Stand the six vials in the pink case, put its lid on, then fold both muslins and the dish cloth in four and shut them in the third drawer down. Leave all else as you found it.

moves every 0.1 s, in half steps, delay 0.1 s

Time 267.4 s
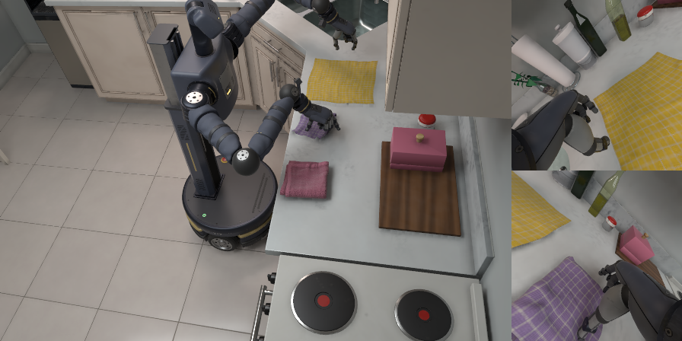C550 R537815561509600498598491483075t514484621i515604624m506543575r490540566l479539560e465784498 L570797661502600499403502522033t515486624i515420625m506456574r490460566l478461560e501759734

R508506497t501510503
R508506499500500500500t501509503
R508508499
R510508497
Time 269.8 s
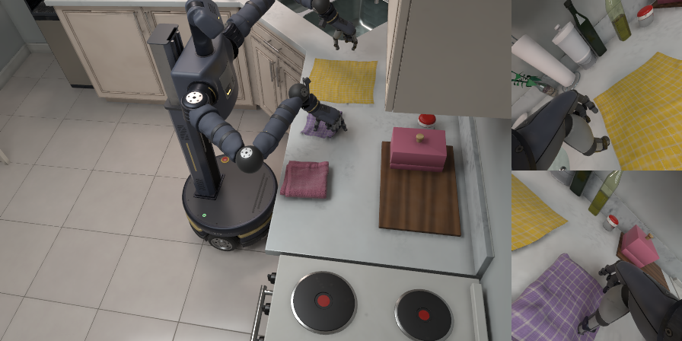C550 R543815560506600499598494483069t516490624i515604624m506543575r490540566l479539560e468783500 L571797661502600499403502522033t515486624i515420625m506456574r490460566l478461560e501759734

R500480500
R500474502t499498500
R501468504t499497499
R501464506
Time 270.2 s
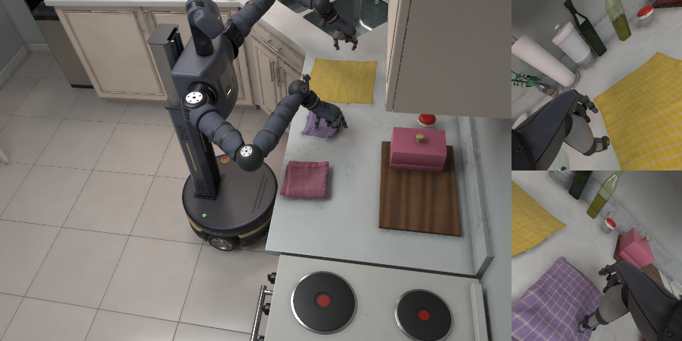C550 R543810560506600499598494483069t515490624i515604624m506543575r490540566l479539560e469781500 L571797661502600499403502522033t515486624i515420625m506456574r490460566l478461560e501759734

R501462508
R502464512
R502468514
R502474512
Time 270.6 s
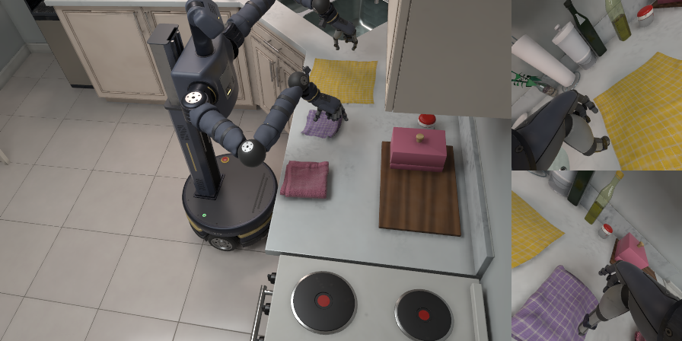C550 R544803562506600499598493483070t515489623i515604624m506543575r490540566l479539560e471777502 L571797661502600500403502522033t515486624i515420625m506456574r490460566l478461560e501759734

R501482508
R501490504
hold
hold
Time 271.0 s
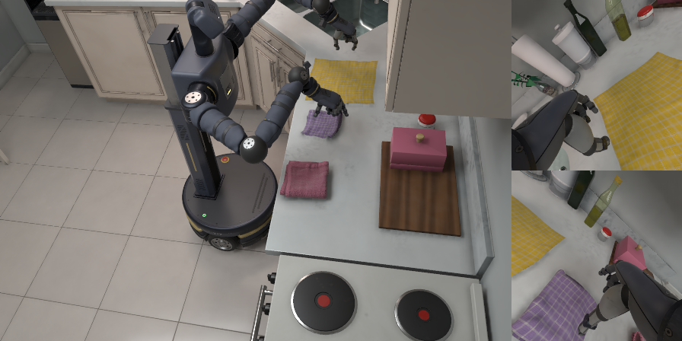C550 R544799563506600499598494483070t515489623i515604624m506543575r490540566l479539560e472775504 L571797661502600499403502522033t515486624i515420625m506456574r490460566l478461560e501759734

hold
hold
hold
R502502500
hold
R500500500
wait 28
R503500510t500506501i500493501 L500502500
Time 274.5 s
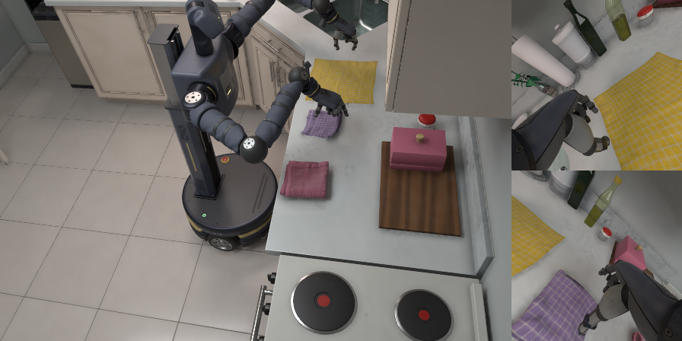C550 R544800563506600499598494483070t515489623i515604624m506543575r490540566l479539560e473775504 L571797661502600499403502522033t515486624i515420625m506456574r490460566l478461560e501759734

R507500521500502500500t500514501i500484501 L500506502e498496500
R511500535500502502500i500485501 L500512502
R515500546500504502500i500488500 L501516504
R515502550i500495500 L503518504
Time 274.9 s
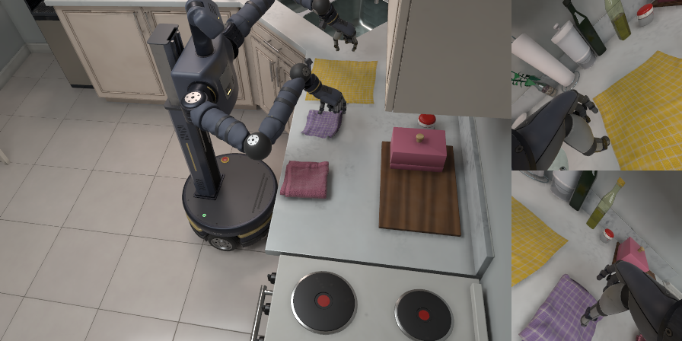C550 R546800569505600499598494482049t515503627i515589625m506543575r490540566l479539560e476775507 L571799661502600500403502523033t515486624i515420625m506456574r490460566l478461560e501759734

R515502548500502502500t500503498i500495500 L503518504
R515500548500502502500t500510500i500495500 L500516502
R515500548500504502500t500505500i500493500m500500499r500500499l500500499 L500516502500502500500
R515500548i500498500 L500516502
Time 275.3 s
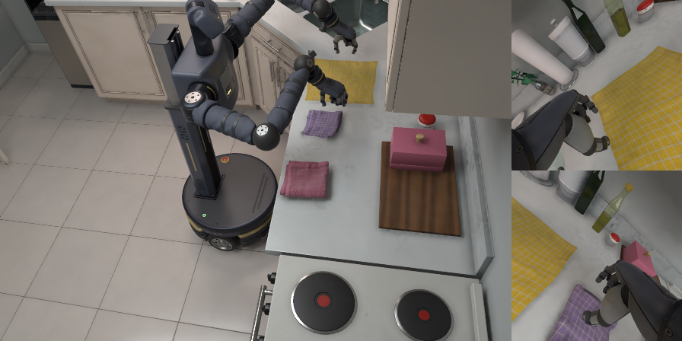C550 R549800580504600499598496480038t515509625i515581625m506543575r490540566l479539560e483773515 L571802662502600500403502523033t515486624i515420625m506456574r490460566l478461560e501760734

R515500548500502502500t501500500i500499500 L502516502
R517500548500502502500t501509499i501492499m500500499r500500499 L502516502
R517502548500504500500t500502500i500501500m500500501r500500501l501500501 L500516502
R515502546500504500500t500501500m500500501r500500501 L500516502
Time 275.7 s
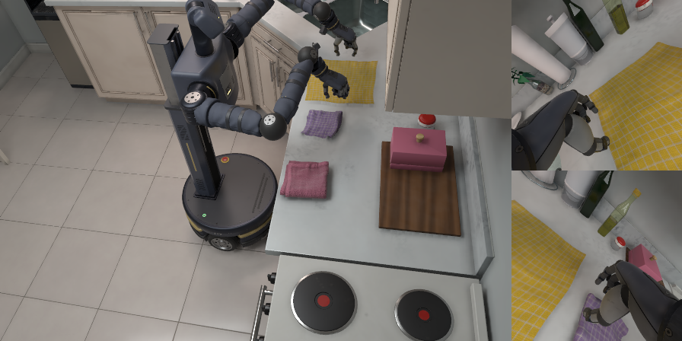C550 R553800590502600499597498478030t516514624i516575625m506543574r490540565l478539559e490772525 L572806662501600500403502523033t515486624i515420625m506456574r490460566l478461560e501762735

R513506545 L500516502
R512516541500502502500 L500518500
R511526535 L500518498
R510536527 L500516500
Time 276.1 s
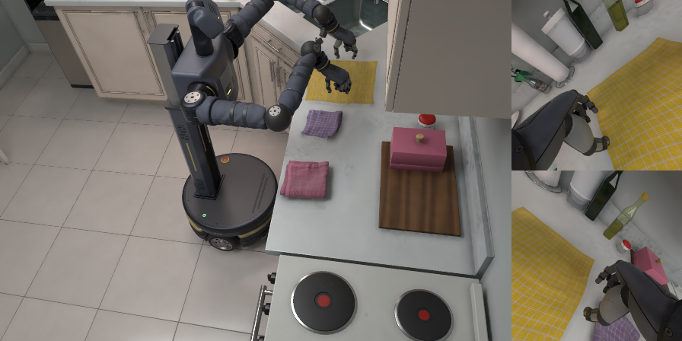C550 R556803600501600499597499476034t515513624i515580625m506543575r490540566l479539560e494771534 L572810662501600499403502523033t515486624i515420625m506456574r490460566l478461560e501763735

R507540521 L498516500
R504540514 L498514500
R501536506e503524504 L500512500
R500526500e500524498 L500508500e500494498
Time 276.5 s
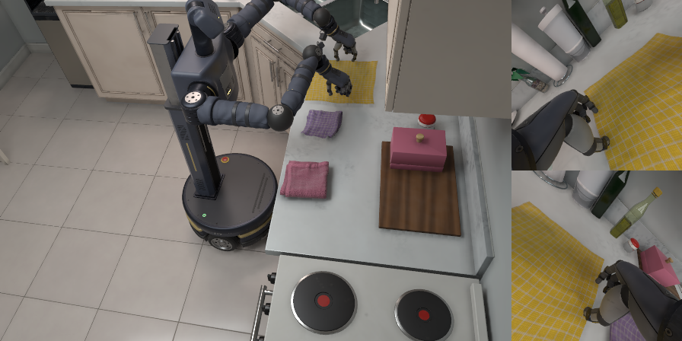C550 R557811604501600499597499476034t515513624i515580625m506543575r490540566l479539560e496775538 L571813662501600500403502523033t515486624i515420625m506456574r490460566l478461560e501765735

R500518500e499516496 L500506500e500494498
hold
hold
R500500500
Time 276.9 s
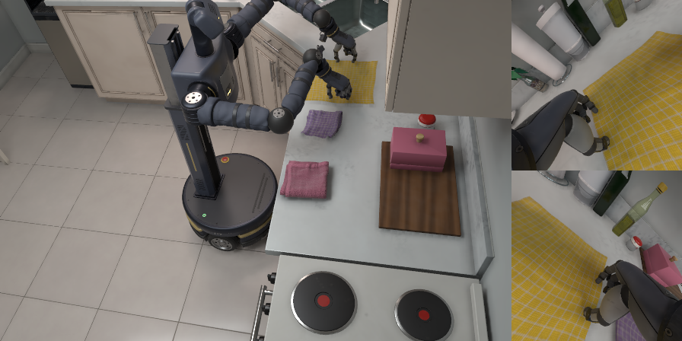C550 R557814604501600499597498476034t515513624i515580625m506543575r490540566l479539560e496778538 L572814662502600500403502523033t515486624i515420625m506456574r490460566l478461560e501764735

hold
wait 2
R498504500 L500504498
R498510500 L500510498
R500516500 L500516500
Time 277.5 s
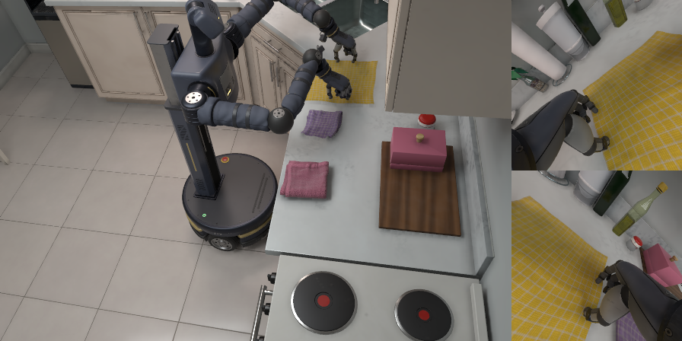C550 R557815604501600499597498476034t515513624i515580625m506543575r490540566l479539560e496778538 L572815662502600499403502523033t515486624i515420625m506456574r490460566l478461560e501764735

R500516500 L500516500
R500516498500500500500t500501500 L500516500
hold
R502512500 L502514502
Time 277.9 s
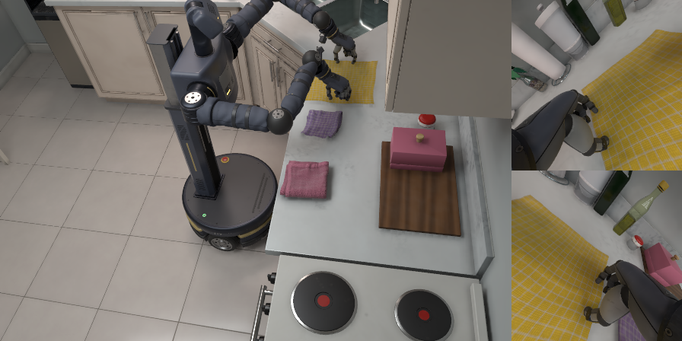C550 R557816604502600500597498476033t516514624i515580625m506543575r490540566l479539560e496779538 L571816662502600499403502523032t514486624i515420625m506456574r490460566l478461560e501765735

R504510499 L502512502t501502501
Rt499499501 L502510502
hold
hold
hold
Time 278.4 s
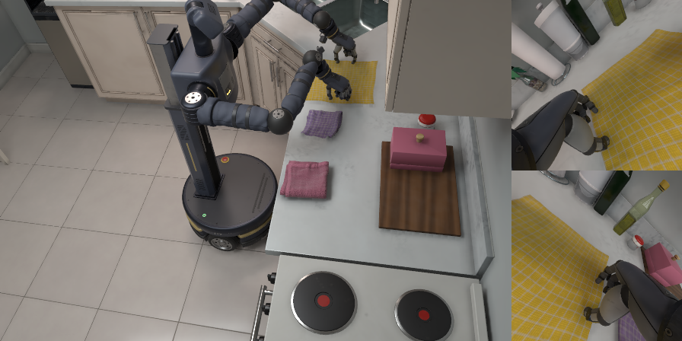C550 R557816604501600500597499476034t515513625i515580625m506543575r490540566l479539560e496779538 L571816662501600499403501523033t515486624i515420625m506456574r490460566l478461560e501765735

L500508500t501502500
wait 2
R500510498t500504500i500496500 Lt501497500i500504500
Rt500511500i500488500 Lt500489500i499512500
R502510498500500500500t500511500i500488500 Lt500488500
Rt500511500i500495500 Lt500498500i500501500
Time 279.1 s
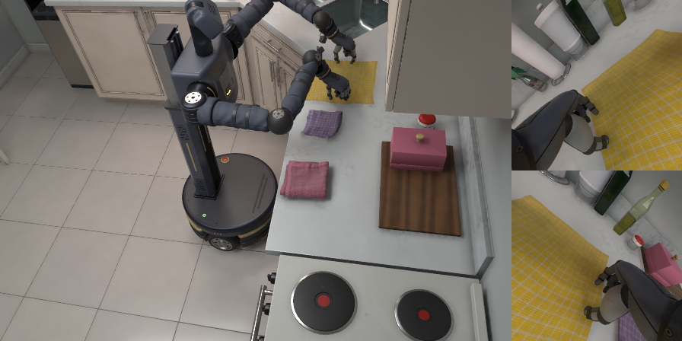C550 R557816604501600500597499476026t515517625i515573626m506543575r490540566l479539560e496779538 L571816662501600500403501523024t515482624i515428625m506456574r490460566l478461560e501765735

Rt501505500i500497500 L504510501t501492499i501507499m500500499r500500499l501500499
Rt501505500 Lt500497500i500503500m499500500r500500501l501500500
Rt501506499i501494499m500500499r500500499l500500499 L502508502500500502500m500500501r500500501
Rt501515496i501486496m500500497r500500497l500500498 Lm500500501
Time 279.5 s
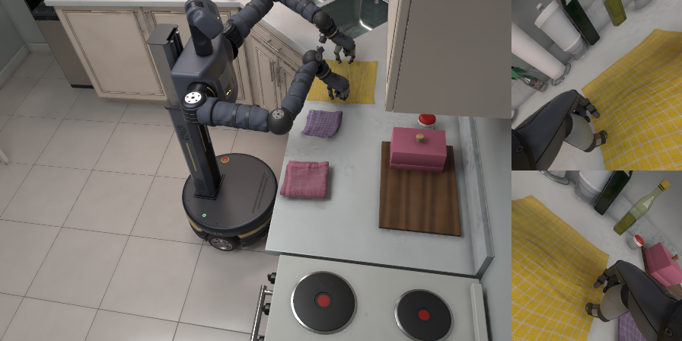C550 R557816604501600500597499476019t515522625i515568626m506543575r490540566l479539560e496779538 L571816662501600499403501523016t515476624i515433625m506457574r490460566l479461559e501765735

R504508499t500504499i499500500m499500500r499500500l499500500 Lt501492499i502510498m500500499r500500498l500500499
Ri499505501m500500501r500500501l500500501 L504510499t502483496i503517495m500500497r500500497l500500497
R502506500 Lt502480495i503519494m500500497r500500497
Rt500496502 Lt501490497i501508497m500500497r500500497l501500497
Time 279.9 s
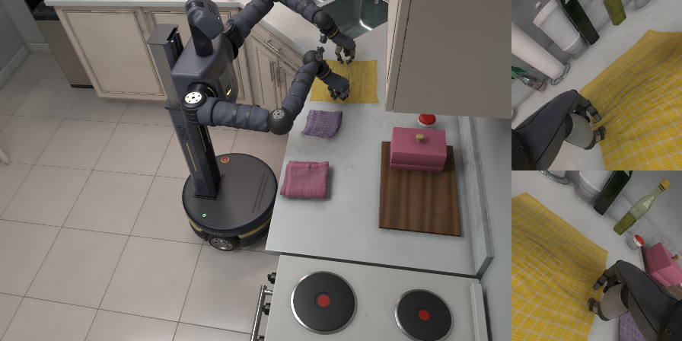C550 R557816604501600500597499476009t515530623i515564625m506543574r490540566l479539560e496779538 L571816662501600500403501523000t516464622i517446622m506457572r490460564l479461558e501765735

Rt500495502i499504501 Lt499500500i499500501m500500497r500500497
Rt500494502i499504501 Lt499502501i499498502m500500497r500500497l501499498
Rt500493501i500501500 Lt499503502i499497502m500500497r500500497l500500498
Rt500493501 Lt499504502i499497502m500500497l500500498
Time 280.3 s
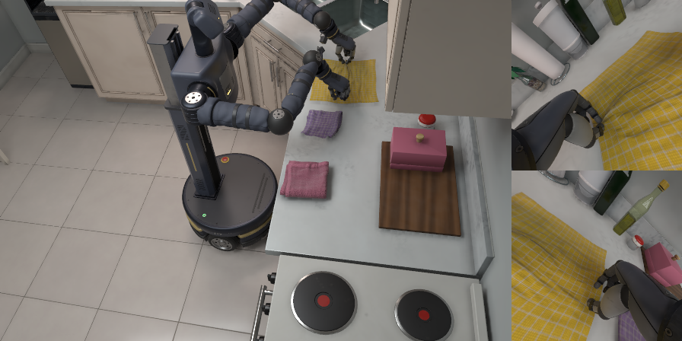C550 R557816604501600500597499476011t515529624i515568626m506544574r490540566l479539560e496779538 L572817662501600499403501523000t516462622i517447623m506456569r490460561l479460555e501765735

Rt500493501 L500506502m500499498r500499499l500499499
Rt500493501 Lm500499500r500498500l500499500
Lm500500502r500499501l500500502
Li500497501m500501503r500500502
R500500500498500502500t500494501 L500498502t499504501m500501503r500500502l500501502
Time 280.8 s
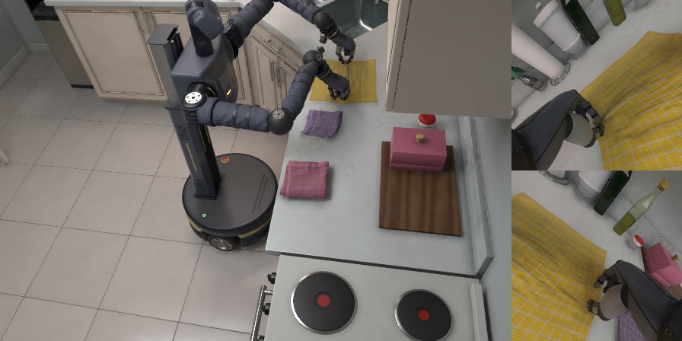C550 R557816604501600500597499476014t515527624i515567625m506544574r490540566l479539560e496779538 L572816662501600499403501523000t516463623i516445624m506456567r490459560l479459554e501765735

R500488500t500494501 L500484502r500500502l500501502
R500484500500500502500 L502480500502502500500i499498501m500500502r500500502
Rt500502500 Lt500505501i499492501m500501503r500501504l500500504
Rt500504499 L498496498t500507501i499490500l500500502
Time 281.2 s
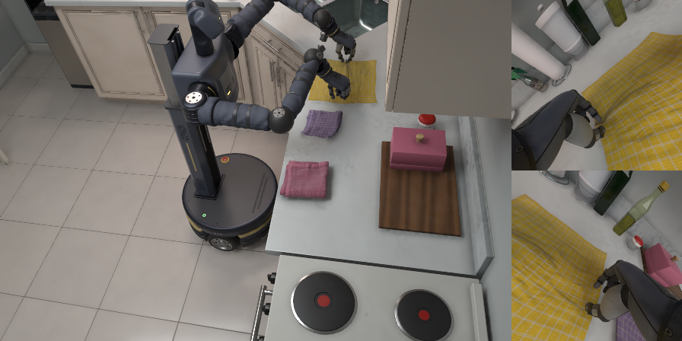C550 R557814604500600500597500476019t515521625i515567625m506544574r490540566l479539560e496778538 L572814662501600500403501524002t515467623i516442625m506457570r490459562l478461557e501764735

Rt500505499 Li499492500m500500502l500500502
Lm500499502
Ll501500501
R500498500t500493500i500508500 L500498500t500506500i500494500
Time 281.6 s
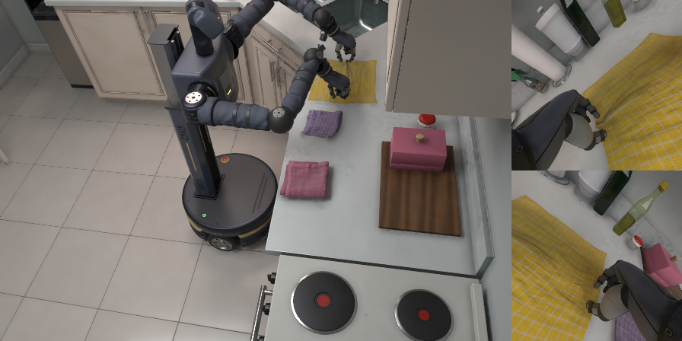C550 R557814604500600500597500476015t515526624i515567625m506544574r490540566l479539560e496778538 L572813662501600500403501524013t515473624i515433625m506457574r491460566l478461559e501764735

R500494500t500484500i500516500 L500496500t500508500i500492500
R500492500t500482500i500518500 L500494500498500500500
hold
L500498500
